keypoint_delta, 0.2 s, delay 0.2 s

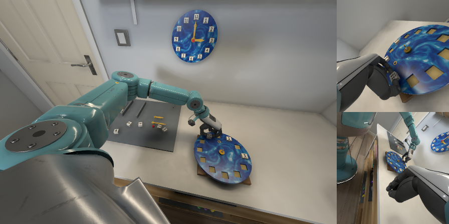R 475 359 2, 0 100 0, -68 0 73, 0, tips 11 43 121, 22 48 125, 3 51 126. L 207 468 351, 0 100 -2, -98 0 19, 9, tips 18 -30 107, 18 -62 109, 6 -45 62. Base. Head 47 41. Camera 502, 0 66 76, 100 0 0

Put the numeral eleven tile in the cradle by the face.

Rt499500500i500499500m500499500 L500503500509500498491500502t499496498i501507497m500500500 B500500500
